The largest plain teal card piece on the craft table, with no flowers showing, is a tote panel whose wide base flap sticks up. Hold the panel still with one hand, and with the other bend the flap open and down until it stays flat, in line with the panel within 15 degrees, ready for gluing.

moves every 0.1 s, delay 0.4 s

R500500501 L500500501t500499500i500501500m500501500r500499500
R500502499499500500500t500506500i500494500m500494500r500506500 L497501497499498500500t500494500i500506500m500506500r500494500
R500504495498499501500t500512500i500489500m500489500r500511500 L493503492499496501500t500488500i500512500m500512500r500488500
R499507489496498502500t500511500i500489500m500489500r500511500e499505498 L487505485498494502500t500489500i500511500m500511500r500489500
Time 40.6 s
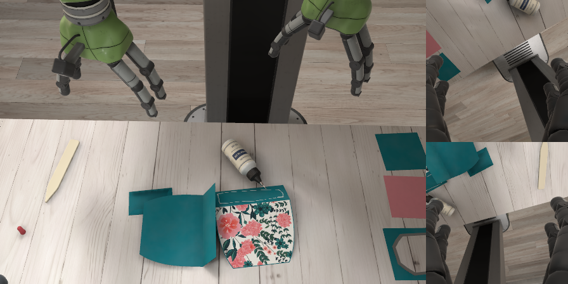C555 R459628365500600499405501530126t518426647i518574647m482574647r482426647e475591436 L542628380496600499417497555126t518574647i518426647m482426647r482574647e580585446

R498512484495498502500t500509499i500490499m500490499r500510499 L482508478497492503500t500491500i500511500m500511500r500489500
R498515482495498502500t500506500i500489500m500489500r500511500 L479510475497491503500t500494500i500511500m500511500r500489500
R498515482495498502500t500505500i500489500m500489500r500511500 L478511474497491503500t500495500i500511500m500511500r500489500
R499516483494498502500t500505500i500488500m500488500r500512500 L477512475497491504500t500495500i500511500m500511500r500489500
R499517485494498503500t500507500i500489500m500489500r500511500 L478512475497491504500t500493500i500511500m500511500r500489500
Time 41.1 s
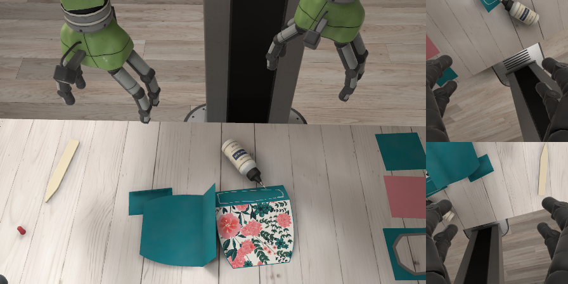C555 R459629362499600496404500528110t518437647i518563647m482563647r482437647e475592435 L539629377495600498414497551110t518563647i518437647m482437647r482563647e578587443

R499518486494498503500t500508500i500489500m500489500r500511500 L479512476497492504500t500492500i500511500m500511500r500489500
R499518487494498502500t500508500i500488500m500488500r500512500 L479513476497492504500t500492500i500512500m500512500r500488500
R499518487494498502500t500509500i500488500m500488500r500512500 L479515476497491504500t500491500i500512500m500512500r500488500
R499519487495498503500t500509500i500488500m500488500r500512500 L480516477497491505500t500491500i500512500m500512500r500488500
R499520488495498503500t500509500i500488500m500488500r500512500 L480517477497491505500t500492500i500512500m500512500r500488500
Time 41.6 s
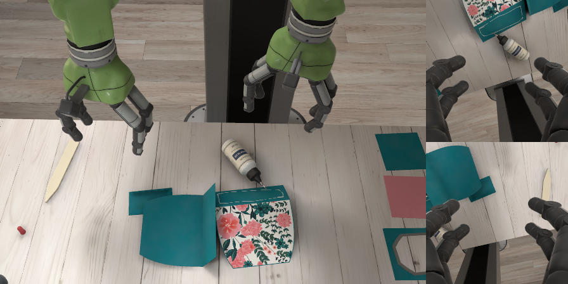C555 R458639352495599487403498525080t518448647i518545647m482545647r482455647e475598433 L526636361491599492406494535081t518552647i518455647m482455647r482545647e571594431

R499521489494498503500t500511500i500495500m500495500r500505500 L480517477497491504500t500489500i500506500m500506500r500494500
R499520490494498503500t500512500i500494500m500494500r500506500 L481518477497491504500t500488500i500506500m500506500r500494500
R499520491494498503500t500512500 L482519478498491505500t500488500
R499521491494498503500t500504499i500491498m500491498r500509498 L482521480498491505500t500496499i500509498m500509498r500491498
R500523492495498503500t500513495i500478492m500478492r500522492 L482522480497491505500t500487496i500521493m500521493r500479493
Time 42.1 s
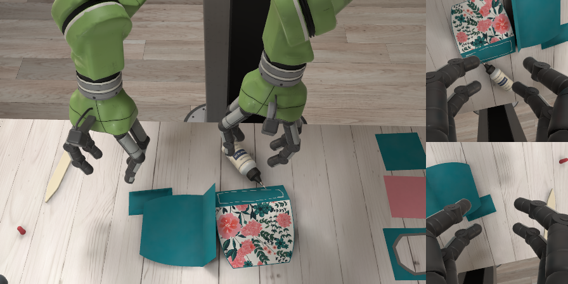C555 R457650344491597478402496521049t518462647i518527647m482527647r482473647e475602432 L515645348486598486403489520049t518538647i518473647m482473647r482527647e565597422

R500521493495498503500t500502499i500498499m500498499r500502499 L484522482497492505500t500496499i500503499m500503499r500497499
R500518495495498503500t500509498i500492497m500492497r500508497 L487520485497492505500t500499501i500493502m500493502r500507502
R500514497495498502500t500497503i500512504m500512504r500488504 L491516489498492505500
R501510498495498502500t500497502 L494512493498493505500
R500506499 L497507496
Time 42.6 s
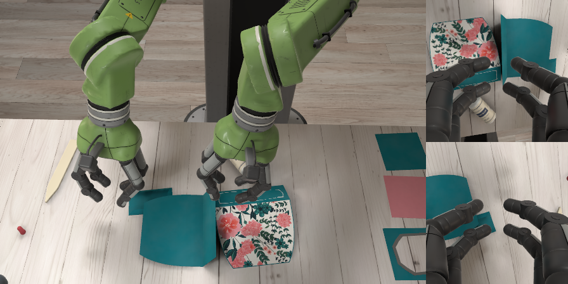C555 R456661338487594469402493518016t518480644i518512643m482512643r482488643e475605434 L505656336482596481402482504017t518521645i518488643m482488643r482512643e559598413

hold
hold
L501500501500499501500
hold
L500500501500500500500
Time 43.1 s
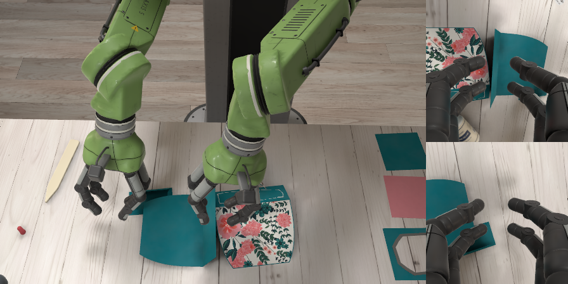C555 R456667336485591462402491516028t518477646i518522646m482522646r482478646e476606436 L500663331478595476403476494029t518523647i518478647m482478647r482522647e557599410

R501498502
hold
L501499501
hold
L501499501
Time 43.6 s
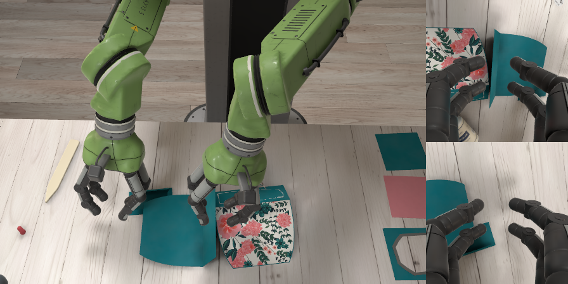C555 R456667336485591462402491516029t518477646i518523647m482523647r482477647e476607436 L500663331477594476403475494030t518523647i518477647m482477647r482523647e557599410

R500500501 L501501501
R500502501 L499506501
R499504502 L498513501
R499504502 L498518502
R500504501 L498519501
R501504500 L495516501
R501504501 L492512501
